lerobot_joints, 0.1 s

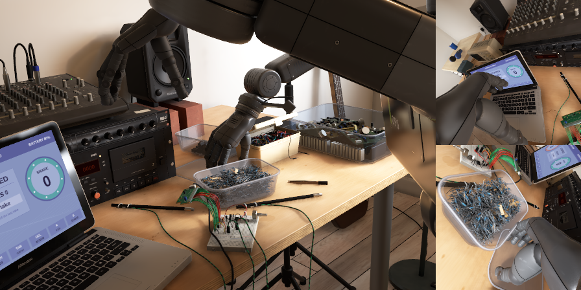R joints 58 95 -70 125 84 -33 -20, 389 -352 23, 12 -11 -99, 67 74 0, 53, tips 14 13 125, 21 81 126, 4 81 125, -12 82 121, -28 83 109. L joints 126 11 -89 94 79 -90 84, 501 -52 286, 0 0 -100, -100 0 0, 96, tips 15 12 123, 21 -106 124, 4 -106 125, -13 -107 122, -28 -104 102. Torso joints 179. Camera 324 667 442, 9 -94 -33, -100 -7 -7
{"right_j1.pos": 58.3, "right_j2.pos": 95.0, "right_j3.pos": -69.7, "right_j4.pos": 125.2, "right_j5.pos": 83.5, "right_j6.pos": -33.4, "right_j7.pos": -20.4, "right_grip.pos": 55, "right_thumb_x.pos": 14.5, "right_thumb_y.pos": 12.8, "right_thumb_z.pos": 124.6, "right_index_x.pos": 21.0, "right_index_y.pos": 80.5, "right_index_z.pos": 125.8, "right_middle_x.pos": 4.0, "right_middle_y.pos": 80.7, "right_middle_z.pos": 125.4, "right_ring_x.pos": -12.5, "right_ring_y.pos": 81.6, "right_ring_z.pos": 121.5, "right_little_x.pos": -27.6, "right_little_y.pos": 83.4, "right_little_z.pos": 109.1, "left_j1.pos": 125.7, "left_j2.pos": 10.6, "left_j3.pos": -88.8, "left_j4.pos": 94.2, "left_j5.pos": 79.2, "left_j6.pos": -90.0, "left_j7.pos": 83.5, "left_grip.pos": 100, "left_thumb_x.pos": 15.0, "left_thumb_y.pos": 12.0, "left_thumb_z.pos": 123.1, "left_index_x.pos": 21.1, "left_index_y.pos": -105.6, "left_index_z.pos": 124.2, "left_middle_x.pos": 4.0, "left_middle_y.pos": -106.2, "left_middle_z.pos": 125.3, "left_ring_x.pos": -12.6, "left_ring_y.pos": -106.9, "left_ring_z.pos": 121.5, "left_little_x.pos": -28.1, "left_little_y.pos": -104.4, "left_little_z.pos": 102.2, "t1.pos": 178.9}

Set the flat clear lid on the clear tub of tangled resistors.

{"right_j1.pos": 58.2, "right_j2.pos": 94.7, "right_j3.pos": -69.8, "right_j4.pos": 125.1, "right_j5.pos": 83.0, "right_j6.pos": -34.0, "right_j7.pos": -20.1, "right_grip.pos": 56, "right_thumb_x.pos": 14.6, "right_thumb_y.pos": 12.7, "right_thumb_z.pos": 124.6, "right_index_x.pos": 22.0, "right_index_y.pos": 82.5, "right_index_z.pos": 125.8, "right_middle_x.pos": 4.1, "right_middle_y.pos": 80.8, "right_middle_z.pos": 125.3, "right_ring_x.pos": -12.5, "right_ring_y.pos": 81.8, "right_ring_z.pos": 121.5, "right_little_x.pos": -27.6, "right_little_y.pos": 83.1, "right_little_z.pos": 109.1, "left_j1.pos": 125.7, "left_j2.pos": 10.5, "left_j3.pos": -88.8, "left_j4.pos": 94.1, "left_j5.pos": 79.2, "left_j6.pos": -90.0, "left_j7.pos": 83.5, "left_grip.pos": 100, "left_thumb_x.pos": 15.0, "left_thumb_y.pos": 12.0, "left_thumb_z.pos": 123.1, "left_index_x.pos": 21.1, "left_index_y.pos": -105.6, "left_index_z.pos": 124.2, "left_middle_x.pos": 4.0, "left_middle_y.pos": -106.2, "left_middle_z.pos": 125.3, "left_ring_x.pos": -12.6, "left_ring_y.pos": -106.9, "left_ring_z.pos": 121.5, "left_little_x.pos": -28.2, "left_little_y.pos": -104.4, "left_little_z.pos": 102.2, "t1.pos": 178.7}
